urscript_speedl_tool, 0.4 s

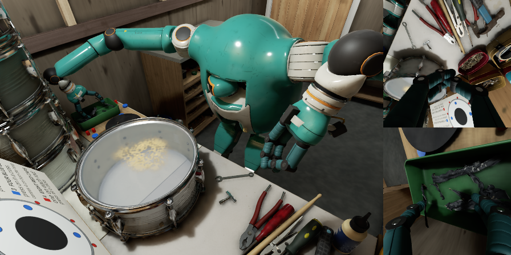R -535 571 893, 31 90 30, -65 43 -63, 91, tips 0 -50 149, 12 54 149, -12 62 148. L 137 350 288, -40 91 -7, 2 -6 -100, 0, tips 0 -1 139, 12 7 141, -12 1 145. Base. Camera 1378, -5 64 77, 100 7 0

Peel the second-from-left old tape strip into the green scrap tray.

speedl(in_tool([0.000, 0.012, 0.001, -0.01, 0.00, 0.01]), a=5) # right
rq_move(59) # right
set_thumb([0.000, -0.008, -0.003]) # right
set_index([0.000, 0.001, -0.004]) # right
set_middle([0.000, -0.002, -0.003]) # right
speedl(in_tool([0.000, 0.000, 0.000, 0.00, 0.00, 0.00]), a=5) # left
rq_move(255) # left
set_thumb([0.000, 0.000, 0.000]) # left
set_index([0.000, 0.000, 0.000]) # left
set_middle([0.000, 0.000, 0.000]) # left
set_base([0.000, 0.000, 0.000])
